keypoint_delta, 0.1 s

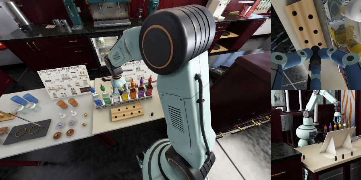R -109 520 409, 1 100 0, 57 0 82, 13, tips 0 -15 145, 12 6 145, -13 7 146. Base. Camera 1552, 0 77 63, 100 0 0

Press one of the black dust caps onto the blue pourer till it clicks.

R445472504505500510491500490t500510495i486494493m515491491 B500500500
